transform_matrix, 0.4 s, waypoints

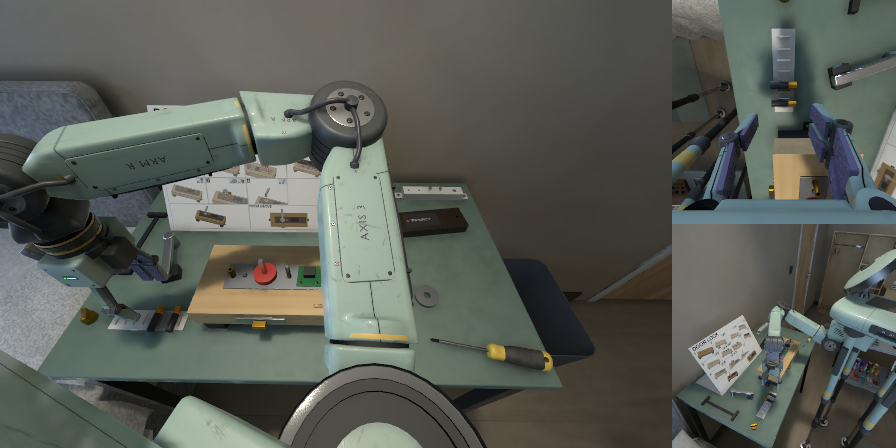R 305 418 119, 0 -1 -100, 94 35 0, 64. Base. Head 22 48. Camera 229 30 535, 62 25 -74, 37 -93 0
matrix: -0.347 0.938 0.003 0.305 0.938 0.347 -0.009 0.418 -0.009 -0.001 -1.000 0.119; gripper: 0.064
base: 0.000 0.000 0.000
head: 0.383 0.839

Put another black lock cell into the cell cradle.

matrix: -0.346 0.938 -0.001 0.298 0.938 0.346 -0.001 0.438 -0.001 -0.001 -1.000 0.031
head: 0.380 0.838
